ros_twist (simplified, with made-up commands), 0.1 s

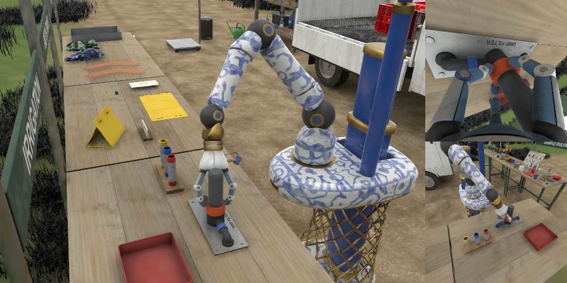R 483 154 65, 10 44 -89, 23 86 45, 44, tips 0 -15 148, 34 14 146, -34 16 147. Base. Camera 766 1031 743, -27 -85 -46, -95 30 0

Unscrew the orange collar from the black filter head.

twist: {linear: {x: 0.047, y: 0.006, z: 0.003}, angular: {x: 0.01, y: 0.00, z: 2.20}}
gripper: {position: 0.028}
thumb: {thumb_x: 0.000, thumb_y: 0.024, thumb_z: -0.013}
index: {index_x: -0.027, index_y: 0.021, index_z: -0.001}
middle: {middle_x: 0.022, middle_y: 0.007, middle_z: -0.014}
cmd_vel: {linear: {x: 0.000, y: 0.000}, angular: {z: 0.00}}
